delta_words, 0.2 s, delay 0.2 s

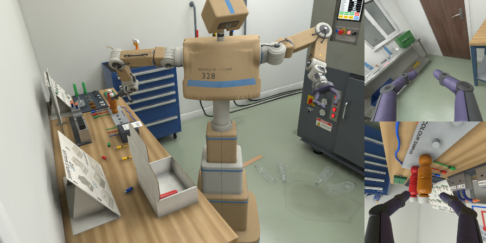R -515 720 1852, -66 53 53, -63 0 -78, 60, tips 0 -39 146, 0 38 147. L 613 542 1142, -13 29 -95, -86 43 25, 32, tips 0 25 146, 0 -24 147. Base. Camera 865, -3 45 89, 100 7 0

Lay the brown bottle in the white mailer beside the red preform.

R left 27 down 24 away 25 open 1t500500500i500500500 L right 0 open 1t500500500i500500500 B500500500
